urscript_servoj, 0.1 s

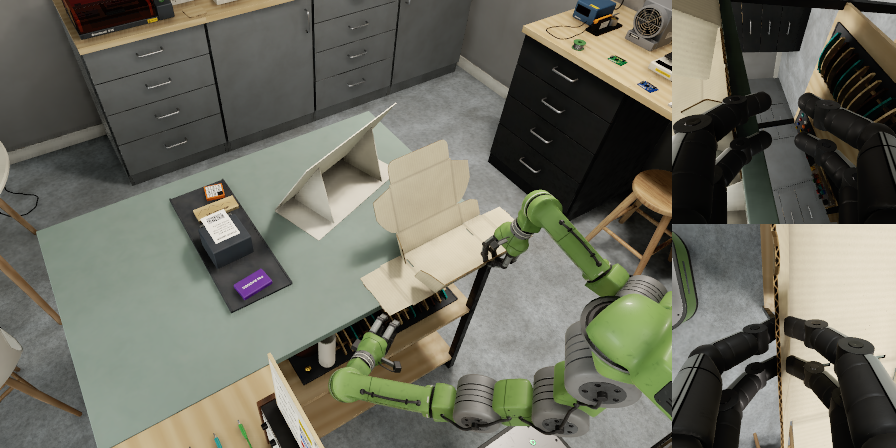R joints -14 -22 76 61 48 -125 57, 513 -70 912, 22 14 -96, 97 2 23, 0, tips 18 -7 146, 18 6 146, -18 6 146, -18 -6 147. L joints 42 4 35 38 110 -121 -65, 521 278 823, 45 -83 -32, -15 29 -95, 20, tips 19 18 147, 18 -18 147, -18 -18 147, -18 18 147. Torso joints 699. Base. Camera -27 791 2075, 57 -35 -75, -51 -86 1
servoj([-0.2380, -0.3846, 1.3258, 1.0643, 0.8464, -2.1771, 0.9941]) # right
rq_move(255) # right
set_thumb([0.018, -0.007, 0.146]) # right
set_index([0.018, 0.006, 0.146]) # right
set_middle([-0.018, 0.006, 0.146]) # right
set_ring([-0.018, -0.006, 0.147]) # right
servoj([0.7246, 0.0713, 0.6103, 0.6644, 1.9186, -2.1101, -1.1398]) # left
rq_move(214) # left
set_thumb([0.019, 0.018, 0.147]) # left
set_index([0.018, -0.018, 0.147]) # left
set_middle([-0.018, -0.018, 0.147]) # left
set_ring([-0.018, 0.018, 0.147]) # left
set_torso([0.699])
set_base([0.000, 0.000, 0.0000])

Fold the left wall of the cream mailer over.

servoj([-0.2381, -0.3835, 1.3260, 1.0624, 0.8472, -2.1783, 0.9948]) # right
rq_move(254) # right
set_thumb([0.018, 0.018, 0.130]) # right
set_index([0.018, -0.032, 0.119]) # right
set_middle([-0.018, -0.031, 0.119]) # right
set_ring([-0.018, 0.032, 0.119]) # right
servoj([0.6728, 0.0459, 0.6244, 0.6900, 1.9258, -2.0661, -1.1343]) # left
set_base([0.000, 0.000, 0.0002])
